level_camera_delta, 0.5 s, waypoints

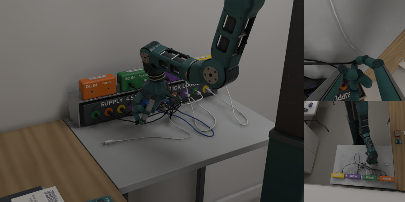R -32 680 1292, -38 89 -25, -75 -45 -49, 20, tips 0 29 105, 12 7 152, -11 6 151. Base. Camera 1563, 0 43 90, 100 0 0

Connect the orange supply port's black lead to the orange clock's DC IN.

R405448490490565530485t500500500i482489488m517490490 B500500500
